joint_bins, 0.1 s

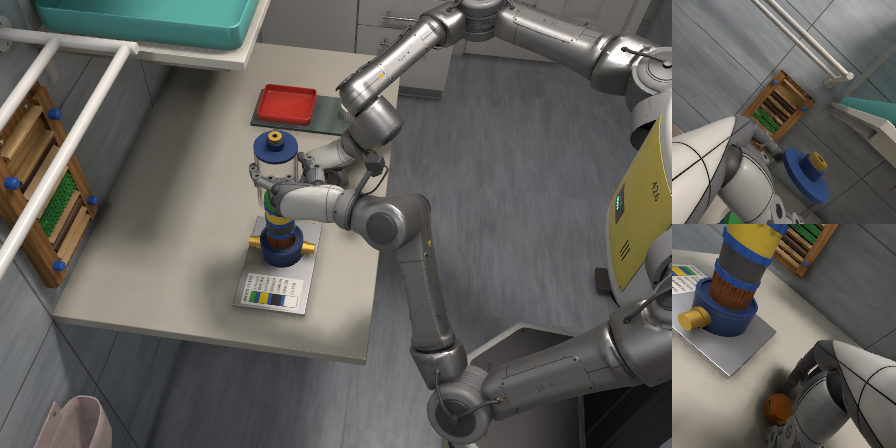R joints 77 49 -79 92 -124 57 -120, 684 -111 18, 0 0 -100, 98 18 0, 27, tips 14 21 134, 16 81 135, 7 47 73, -11 44 65. L joints 38 17 -24 116 1 -66 114, 724 55 278, 56 -80 -20, -82 -57 0, 44, tips 12 -10 134, 17 -92 135, 7 -48 68, -11 -47 60. Torso joints 655. Camera 500 747 1033, 11 -61 -79, -98 -21 3

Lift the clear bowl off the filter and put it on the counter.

130 130 130 130 131 130 129 70 128 128 128 128 127 128 128 128 129 128 128 129 136 131 131 128 134 122 128 70 128 128 128 128 128 128 128 128 128 128 128 128 128
